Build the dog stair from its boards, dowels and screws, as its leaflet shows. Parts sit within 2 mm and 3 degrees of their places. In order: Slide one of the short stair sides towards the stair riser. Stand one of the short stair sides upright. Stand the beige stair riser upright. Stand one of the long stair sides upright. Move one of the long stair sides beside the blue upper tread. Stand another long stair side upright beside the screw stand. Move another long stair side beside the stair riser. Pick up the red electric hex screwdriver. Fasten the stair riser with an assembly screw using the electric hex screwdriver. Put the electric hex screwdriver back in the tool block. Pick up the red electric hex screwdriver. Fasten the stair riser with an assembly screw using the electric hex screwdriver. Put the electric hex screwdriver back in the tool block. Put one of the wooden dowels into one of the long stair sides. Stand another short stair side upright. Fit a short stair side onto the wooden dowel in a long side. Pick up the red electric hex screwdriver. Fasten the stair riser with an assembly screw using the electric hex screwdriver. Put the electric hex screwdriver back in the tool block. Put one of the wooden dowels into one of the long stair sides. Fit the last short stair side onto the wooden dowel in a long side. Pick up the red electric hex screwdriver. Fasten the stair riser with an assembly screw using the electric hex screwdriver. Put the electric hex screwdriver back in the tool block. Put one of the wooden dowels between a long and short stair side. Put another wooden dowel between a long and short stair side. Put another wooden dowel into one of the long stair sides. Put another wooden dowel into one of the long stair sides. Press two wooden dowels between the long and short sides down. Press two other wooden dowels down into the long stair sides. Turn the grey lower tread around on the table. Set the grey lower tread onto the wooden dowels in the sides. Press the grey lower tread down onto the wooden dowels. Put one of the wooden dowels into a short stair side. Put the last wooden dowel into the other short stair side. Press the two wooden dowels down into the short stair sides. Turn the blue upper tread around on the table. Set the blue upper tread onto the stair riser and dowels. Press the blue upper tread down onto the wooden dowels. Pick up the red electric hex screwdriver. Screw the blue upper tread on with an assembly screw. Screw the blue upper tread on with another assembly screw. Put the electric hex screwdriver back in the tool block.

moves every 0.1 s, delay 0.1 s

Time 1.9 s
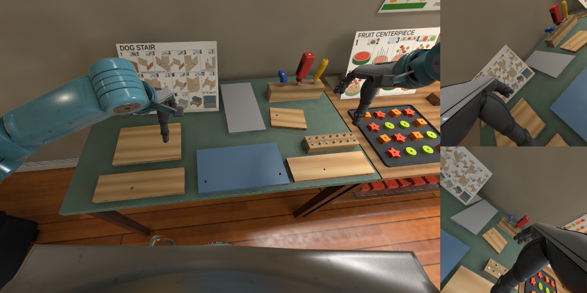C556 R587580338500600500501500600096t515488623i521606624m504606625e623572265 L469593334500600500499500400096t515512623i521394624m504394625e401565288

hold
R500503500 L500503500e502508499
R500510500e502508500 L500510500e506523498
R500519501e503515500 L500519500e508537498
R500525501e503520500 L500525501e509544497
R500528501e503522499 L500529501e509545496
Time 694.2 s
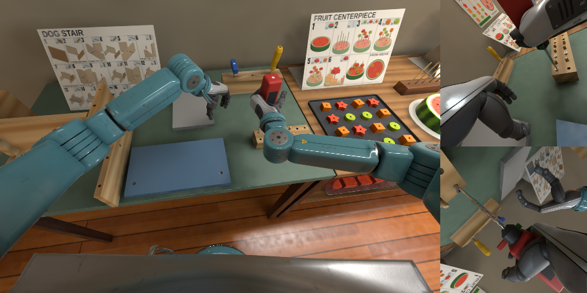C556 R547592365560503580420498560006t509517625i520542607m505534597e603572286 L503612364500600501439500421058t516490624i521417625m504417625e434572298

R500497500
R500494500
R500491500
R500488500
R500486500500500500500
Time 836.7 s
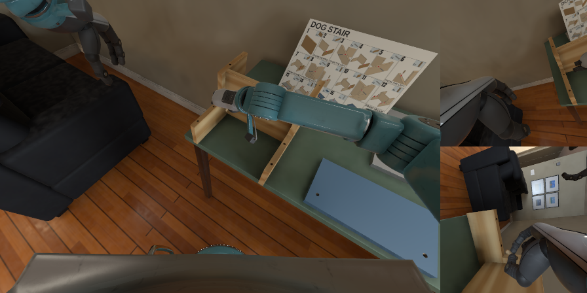C556 R510601360514577562408487536000t518537606i521554608m506545563e593565295 L445557341500600498500498400059t516491624i521417625m504417625e393548286

R493493506515495495500
R493492507514496496500t502507497i500492494
R493493507514496496500
R493495507514496495500
R493497508515496495500
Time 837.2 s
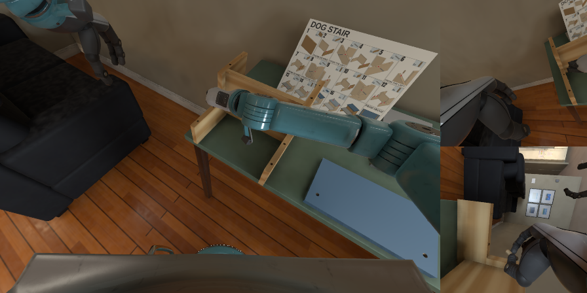C556 R506597364513557581404487525000t519537606i520554608m506545563e591568295 L445557341500600498500498400059t516491624i521417625m504417625e393548286

R493499509515496495500
R492502509514495496500
R492505510514495496500
R492509511514496495500
R492514513515496495500e487516494
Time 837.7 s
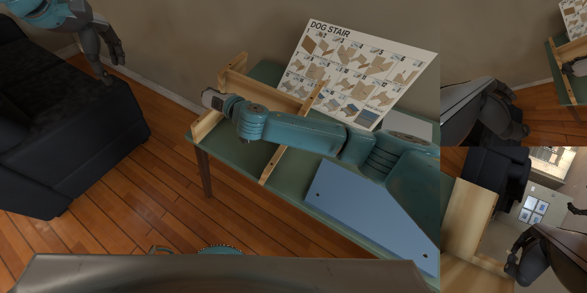C556 R502596369510533594402489514000t519537606i520554608m506545563e587574293 L445557341500600498500498400059t516491624i521417625m504417625e393548286

R492519513514496496500
R494524510511496497500
R496526507508497497500
R498523503
R499518501502500499500
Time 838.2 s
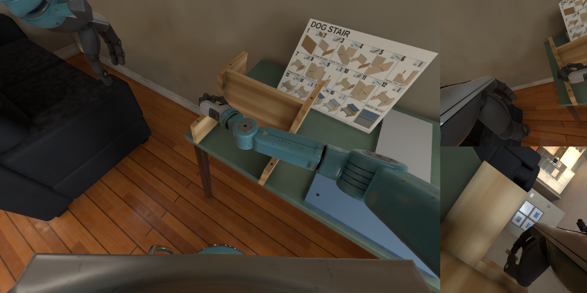C556 R499605375506512599400494506000t519537606i519554608m506545563e580584288 L445557341499600498500498400059t516491624i521417625m504417625e393548286

R500509500
hold
hold
hold
R500502501502500499500
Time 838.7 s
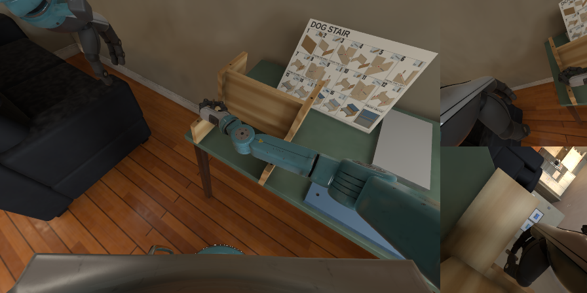C556 R498610375506510599400495506000t519537606i519554608m506545563e577587285 L445557341500600498500498400059t516491624i521417625m504417625e393548286

R499504501504500498500
R499505500504500498500
R499504499
hold
hold
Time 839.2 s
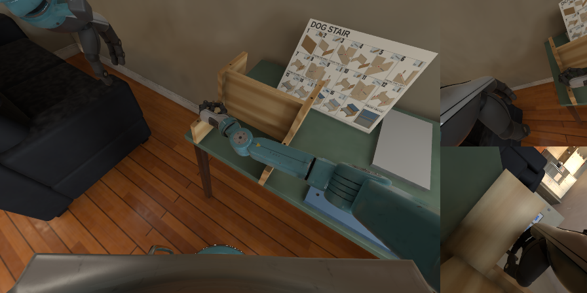C556 R498612375506506600400497506000t519537606i519554608m506545563e575589284 L445557341500600498500498400059t516491624i521417625m504417625e393548286

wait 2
R500501500
hold
R500502500
R500502500
R500502500
R500502500
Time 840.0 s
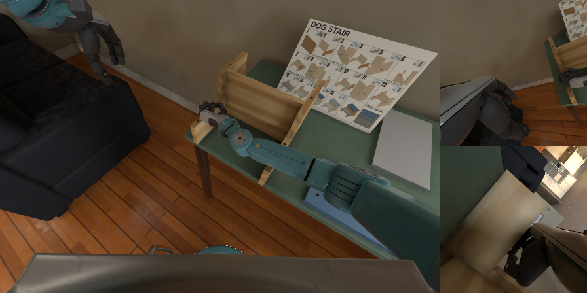C556 R498612375506505600400497506000t519537606i519554608m506545563e575589284 L445557341500600498500498400059t516491624i521417625m504417625e393548286

hold
R500502500
R500502500
R500502500t501506497
R500503500
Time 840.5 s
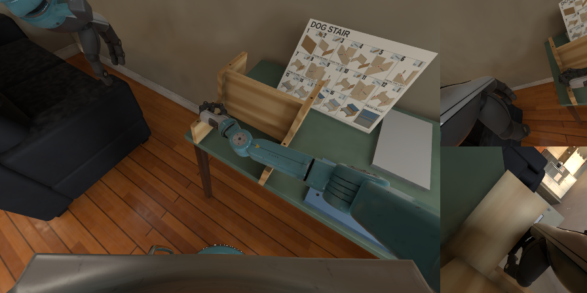C556 R498613375506505600400497506000t519537606i519554608m506545563e574589284 L445557341500600499500499400059t516491624i521417625m504417625e393548286

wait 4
R500503500
hold
hold
R500503500
R500504500
hold
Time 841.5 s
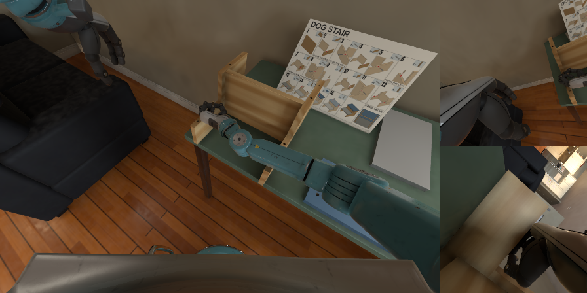C556 R498613376506505600400497506000t518537606i519554608m506545563e574589284 L445557341500600499500499400059t516491624i521417625m504417625e393548286

hold
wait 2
R500502499t501503499i500496497
Rt501500500i500499500
Rt500499500i500501500
Rt500498500i500502500
